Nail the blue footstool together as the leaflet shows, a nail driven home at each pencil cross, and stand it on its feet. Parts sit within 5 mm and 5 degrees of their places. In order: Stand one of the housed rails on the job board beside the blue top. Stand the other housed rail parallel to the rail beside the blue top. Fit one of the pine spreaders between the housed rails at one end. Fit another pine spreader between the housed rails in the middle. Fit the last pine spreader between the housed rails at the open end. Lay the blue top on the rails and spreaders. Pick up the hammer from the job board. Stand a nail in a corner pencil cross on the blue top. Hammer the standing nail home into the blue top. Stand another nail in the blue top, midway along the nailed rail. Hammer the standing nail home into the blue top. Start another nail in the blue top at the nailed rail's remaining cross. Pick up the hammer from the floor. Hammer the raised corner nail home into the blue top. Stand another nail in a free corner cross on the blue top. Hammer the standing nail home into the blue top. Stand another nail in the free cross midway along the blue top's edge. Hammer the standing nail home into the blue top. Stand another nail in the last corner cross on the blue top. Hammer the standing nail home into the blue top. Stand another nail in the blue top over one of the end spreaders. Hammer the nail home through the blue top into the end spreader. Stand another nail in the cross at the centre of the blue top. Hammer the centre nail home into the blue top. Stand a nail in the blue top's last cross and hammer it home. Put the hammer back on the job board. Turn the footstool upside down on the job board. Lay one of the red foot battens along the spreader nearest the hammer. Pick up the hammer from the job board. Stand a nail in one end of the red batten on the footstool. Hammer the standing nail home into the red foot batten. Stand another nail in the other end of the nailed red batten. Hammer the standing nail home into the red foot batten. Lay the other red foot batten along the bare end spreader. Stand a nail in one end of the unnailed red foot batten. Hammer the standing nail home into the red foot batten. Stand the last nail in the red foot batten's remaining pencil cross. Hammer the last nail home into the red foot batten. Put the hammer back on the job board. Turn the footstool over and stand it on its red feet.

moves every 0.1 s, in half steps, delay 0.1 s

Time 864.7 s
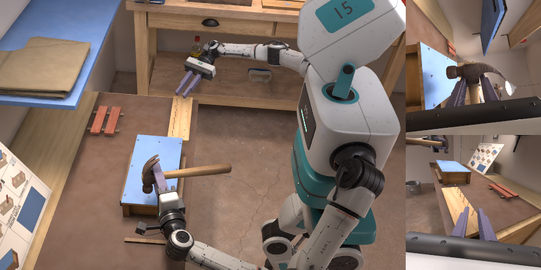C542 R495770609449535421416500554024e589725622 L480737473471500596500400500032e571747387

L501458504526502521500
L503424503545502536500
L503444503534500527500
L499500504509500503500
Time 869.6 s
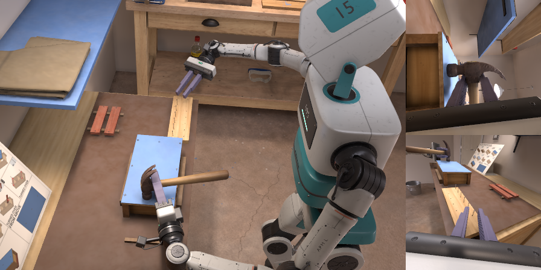C542 R495769609449535421416500554024e589725622 L479748476470489595494401487031e573755396

L510362484520500538500
L504536505494502489500
L482712523469500436500
L486660515479498452500e504500492
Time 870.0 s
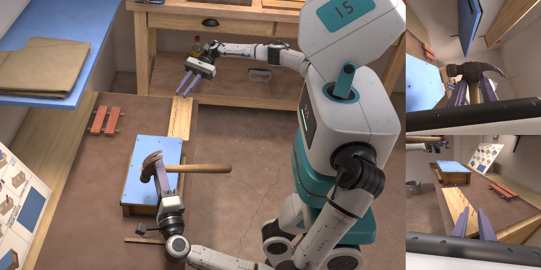C542 R495770609449535421416500554024e589725622 L480740475471483594502401483030e572755396

L507404489515498529500
L516338478523500552500
L511362482518500538500
L502534506494500489500e502494493
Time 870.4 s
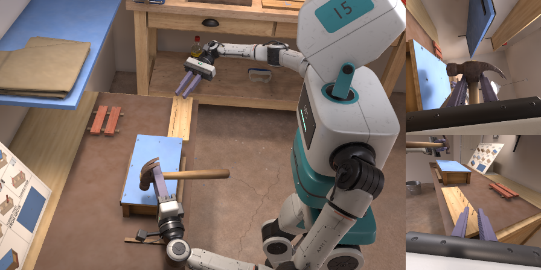C542 R495770609449535421416500554024e589725622 L480729474473474593513404477030e572755397

L482710523472500438500e505494488
L486660515479500454500
L507404489515500529500
L514338479525500551500
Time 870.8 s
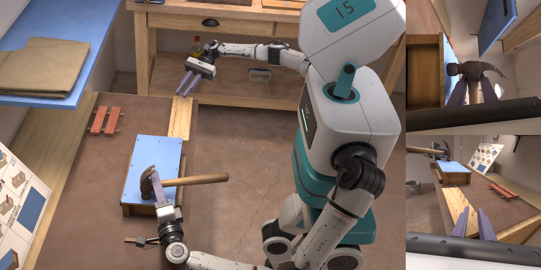C542 R495769609449535421416500554024e589725622 L479748476470490595494401487030e573755396

L509360482521500540500
L502532506494500489500e503496491
L482710523471500436500e508494485
L487660512479500452500
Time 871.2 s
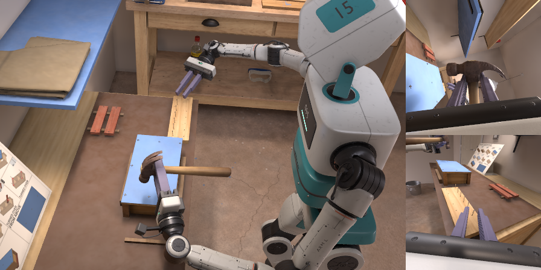C542 R495770609449535421416500554024e589725622 L480740475471483594501402483030e572755395

L507404489513498529500
L514336479521498552500
L511360482521500540500
L502536506494502489500e503496495
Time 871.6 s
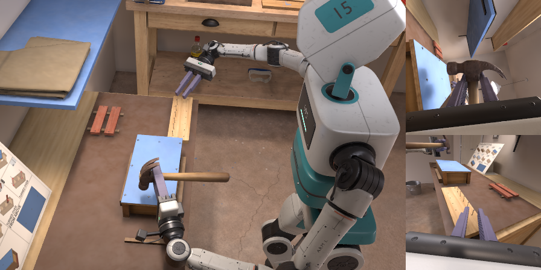C542 R495770609449535421416500554024e589725622 L480729473473475593513403478030e572755397

L480712523471500436500e507494487
L486660515479498452500
L509404489513498529500
L514358477508500544500
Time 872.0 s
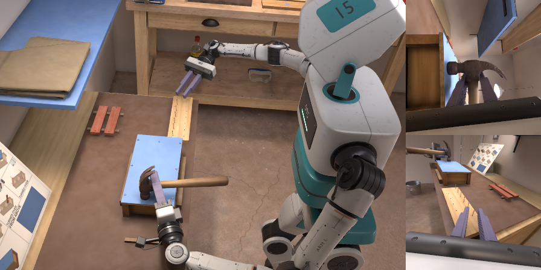C542 R495769609449535421416500554024e589725622 L479749476469490595493401487031e573755396

L504418480479502513500e487450445
L503518489462500485500e491442438
L499524492480498490500e499472469
hold
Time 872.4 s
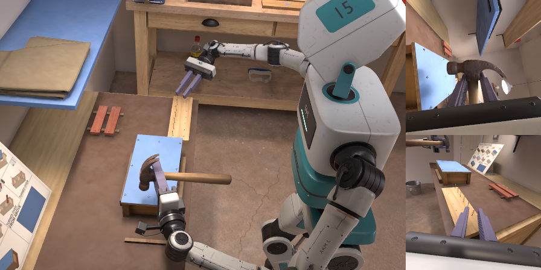C542 R495770609449535421416500554024e589725622 L480737472471500596500400500030e571747386

hold
hold
hold
L539470498487500544500
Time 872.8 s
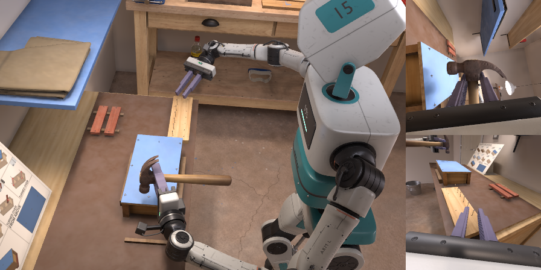C542 R495770609449535421416500554024e589725622 L480737472471500596500400500030e571747386

L577444497472500591500
L581442497467500609500
L560458498467502609500e539512490
L544468499467502607500
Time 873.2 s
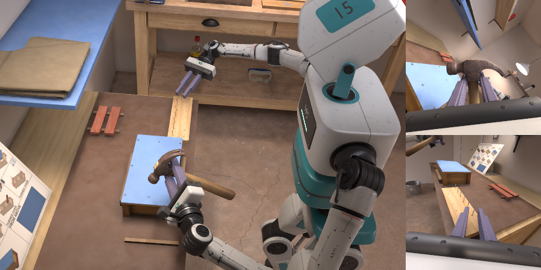C542 R495770609449535421416500554024e589725622 L494727472470500595560422519030e582749382

L537472499469500600500
L523482499482500562500
L508494499494500521511
hold
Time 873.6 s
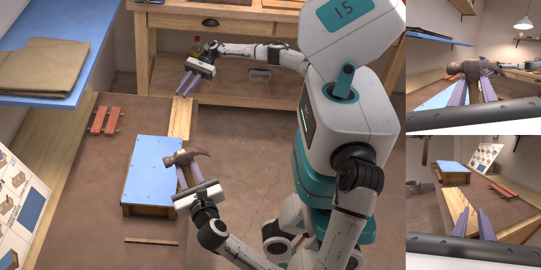C542 R495770609449535421416500554024e589725622 L500723471470500596592472528030e585752383

hold
hold
L501496502500500500460
L500498500500500500460
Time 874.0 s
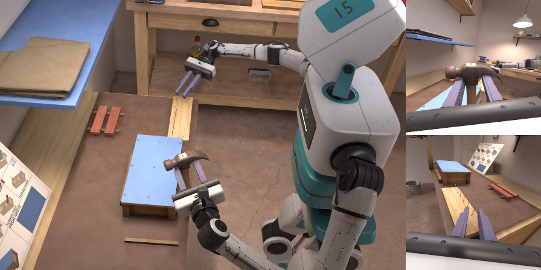C542 R495770609449535421416500554024e589725622 L500723471470500596592472528041e585752383

L500498500500500500460
hold
L502498499500500500461
L500498500
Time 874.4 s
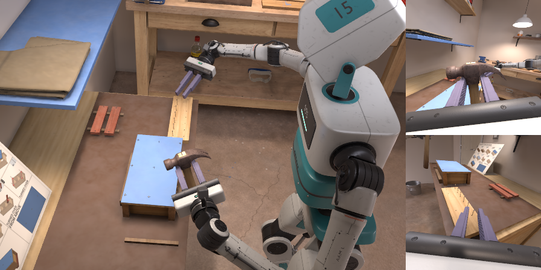C542 R495770609449535421416500554024e589725622 L500723472471500596592472528032e585752383

L498500501502500493500
L484510501515500455500
L467520502527500414500e479482492
L459526503532500395500e470478493
